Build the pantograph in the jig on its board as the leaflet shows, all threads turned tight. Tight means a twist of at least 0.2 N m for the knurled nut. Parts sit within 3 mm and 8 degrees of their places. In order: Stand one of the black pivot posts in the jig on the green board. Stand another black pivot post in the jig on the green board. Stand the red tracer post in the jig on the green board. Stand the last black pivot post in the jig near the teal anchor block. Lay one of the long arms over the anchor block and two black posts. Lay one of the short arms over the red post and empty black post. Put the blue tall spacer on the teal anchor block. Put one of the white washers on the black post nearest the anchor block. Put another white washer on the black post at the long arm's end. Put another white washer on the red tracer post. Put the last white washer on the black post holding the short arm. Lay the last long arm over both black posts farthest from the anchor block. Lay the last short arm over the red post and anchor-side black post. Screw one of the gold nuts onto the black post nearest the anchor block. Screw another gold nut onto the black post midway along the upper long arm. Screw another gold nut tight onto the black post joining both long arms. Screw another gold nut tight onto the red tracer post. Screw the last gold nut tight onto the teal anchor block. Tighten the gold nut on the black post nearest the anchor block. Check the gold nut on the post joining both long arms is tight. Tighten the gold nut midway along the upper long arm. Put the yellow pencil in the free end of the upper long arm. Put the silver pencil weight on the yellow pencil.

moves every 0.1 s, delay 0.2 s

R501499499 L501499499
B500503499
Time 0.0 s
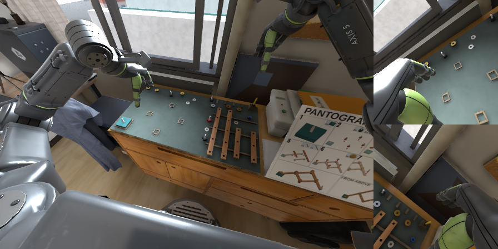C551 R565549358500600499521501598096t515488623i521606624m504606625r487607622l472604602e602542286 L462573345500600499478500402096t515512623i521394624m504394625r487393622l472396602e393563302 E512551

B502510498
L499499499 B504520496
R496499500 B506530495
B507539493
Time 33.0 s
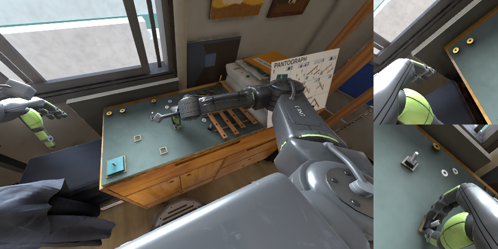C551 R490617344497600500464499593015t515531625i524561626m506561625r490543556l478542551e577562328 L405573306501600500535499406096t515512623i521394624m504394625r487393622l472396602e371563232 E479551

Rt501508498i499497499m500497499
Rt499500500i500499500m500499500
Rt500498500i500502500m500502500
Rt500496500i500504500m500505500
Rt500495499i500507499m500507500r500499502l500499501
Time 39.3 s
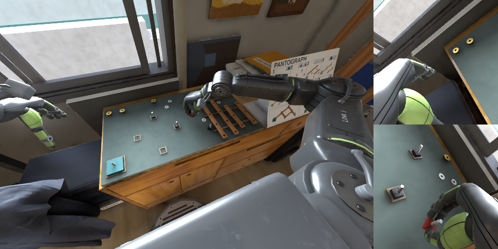C551 R507608353500600500420500561015t515531624i524562625m506561625r490541557l478541552e599554317 L405573306500600500535499406096t515512623i521394624m504394625r487393622l472396602e371563232 E479551

R469498457500517500500
R469502457499517500500
R470505458500516500500
R471507459501516499500e429508517
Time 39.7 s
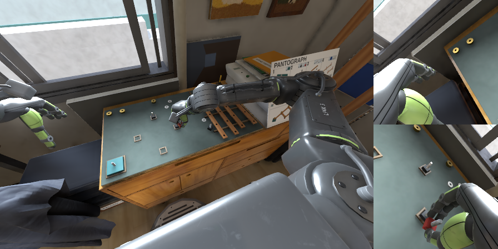C551 R493605334500600500438500578015t515531624i524562625m506561625r490543556l478541551e585554326 L405573306500600500535499406096t515512623i521394624m504394625r487393622l472396602e371563232 E479551

R472508460500515498500e427508511
R479507470500512499500e442508503
R488506481501508499500e462502500
R495503490e480496500
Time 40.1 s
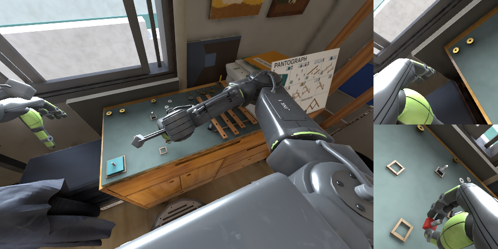C551 R480608317501600501458500591015t515531624i524562625m506561625r490543556l478541551e556558333 L405573306500600500535499406096t515512623i521394624m504394625r487393622l472396602e371563232 E479551

hold
R501500500499500500500
hold
hold
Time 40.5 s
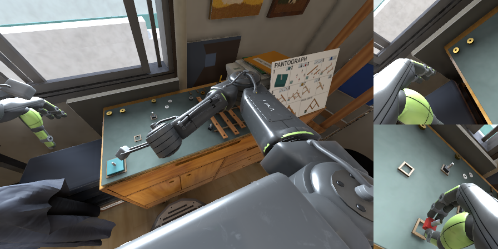C551 R477610312503600502464499593015t515531624i524562625m506561625r490543556l478541551e546558333 L406573306501600500535499406096t515512623i521394624m504394625r487393622l472396602e372563232 E479551

R501501499499500498500
R501504500497500495500
R500507500496499492500
R499509501495499490500e488493499
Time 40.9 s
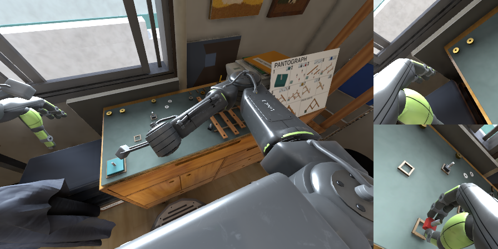C551 R477611312504600500464501593015t515531624i524562625m506561625r490543556l478541551e545558333 L406573306501600500535499406096t515512623i521394624m504394625r487393622l472396602e371563232 E479551

R499508501496500492500e490489500
R500504500497500495500e492491499
R501503499
R502503500
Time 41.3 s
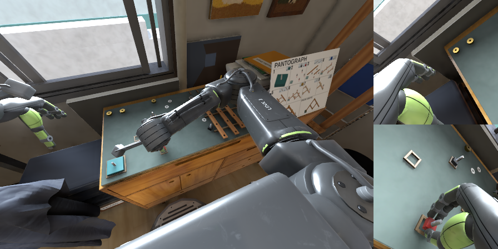C551 R476615312516598494465512593015t515531624i524562625m506561625r490543556l478541551e542556333 L406573306501600500535499406096t515512623i521394624m504394625r487393622l472396602e372563232 E479551

R502502500
R501501500
R500501500
R499500500
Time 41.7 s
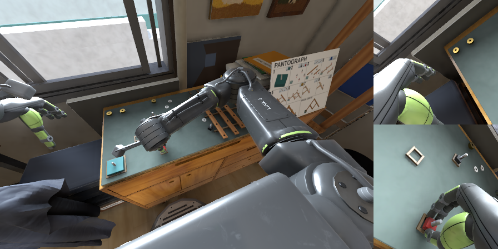C551 R477616312519598492465514592015t515531624i524562625m506561625r490543556l478541551e541556333 L406573306501600500535499406096t515512623i521394624m504394625r487393622l472396602e371563232 E479551

R499500500
R499500500t500515495
R501500500502500505500
R503501499505500510500
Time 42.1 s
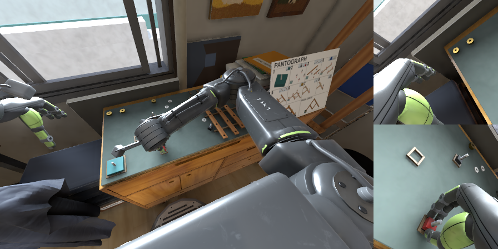C551 R476616312518598492465514592015t515531624i524561625m506561625r490543556l478541551e541556333 L406573306501600500535499406096t515512623i521394624m504394625r487393622l472396602e371563232 E479551

R504501499506500512500m500494498
R504501499505500511500
R504501499503500507500
R503501499
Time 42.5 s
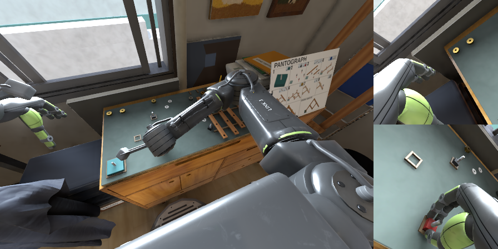C551 R476617312507600498463505593015t514530624i524561625m506561625r490543556l478541551e544558333 L405573306501600500535499406096t515512623i521394624m504394625r487393622l472396602e371563232 E479551

hold
hold
Rt501508498i500497499m500497499
Rt500499500i500499500m500499500
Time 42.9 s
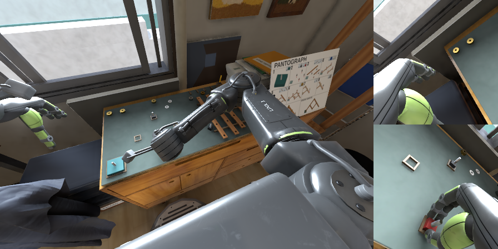C551 R476617312501600501463500593015t514531624i524561625m506561625r490543556l478541551e547559333 L405573306501600500535499406096t515512623i521394624m504394625r487393622l472396602e371563232 E479551

Rt500498500i500502500m500502500
Rt500496500i500505500m500505500
Rt500497500i500505500
Ri500504500m500505501
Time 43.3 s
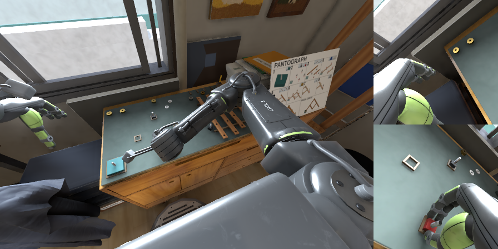C551 R477617312501600501463500593019t514528624i524562625m506561625r490543556l478541551e547559333 L406573306501600500535499406096t515512623i521394624m504394625r487393622l472396602e371563232 E479551

Rm500505501
hold
Rm500505502
Rm500502501r500499502l500499503
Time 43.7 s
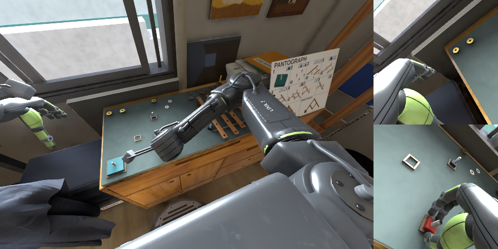C551 R477618312501600500463500593026t514525624i524567625m506565625r490543556l478541551e547559333 L406573306501600500535499406096t515512623i521394624m504394625r487393622l472396602e371563232 E479551

Rl500499504
Rm500500499
Rr500500502
R501496499i500501500l501499502
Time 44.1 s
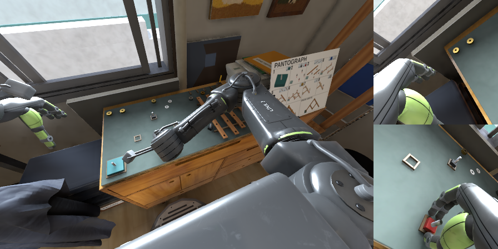C551 R477618312501600500463500593028t514525624i524567625m506568626r490542558l478540554e547559333 L406573306501600500535499406096t515512623i521394624m504394625r487393622l472396602e371563232 E479551

R501491499t501501500r500500502l501499503
R501488499r500497504l501499503
R501488500r500498504
R501491500r500498504l500500502
